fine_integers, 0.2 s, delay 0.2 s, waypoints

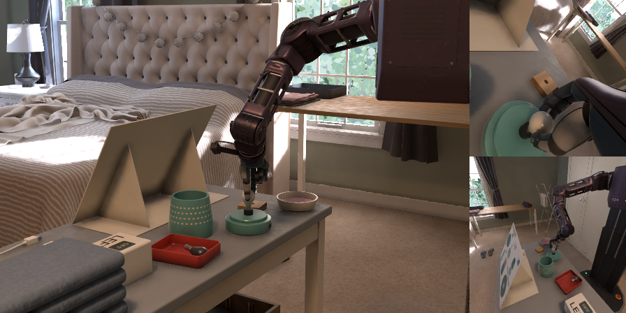R 448 -223 90, 0 0 -100, 21 -98 0, 25, tips 13 20 104, 20 58 105, 4 57 104, -8 36 47, -18 35 43. Base. Camera -31 1165 516, 34 -91 -22, -94 -35 -1
44797,-22325,8975,-31216,-3372,20,2511,1301,1998,10403,2043,5818,10512,446,5721,10396,-810,3557,4718,-1820,3484,4283,0,0,0

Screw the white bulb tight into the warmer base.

44866,-22187,8837,-31400,-1249,38,2391,1301,1898,10403,2043,5918,10512,446,5921,10396,-816,3571,4698,-1795,3486,4281,5,8,-2
